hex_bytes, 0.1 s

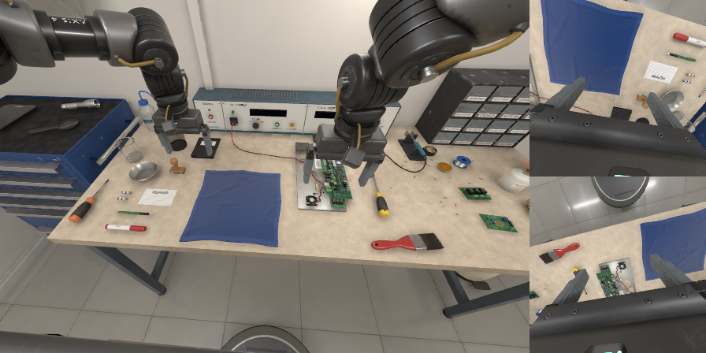R 152 333 300, 0 100 0, -100 0 7, 110. L -222 392 465, 0 100 0, -100 0 7, 110. Camera 1504, 0 74 68, 100 0 0

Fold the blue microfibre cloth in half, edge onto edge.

8018008008018018000DF8018008018018008010DF
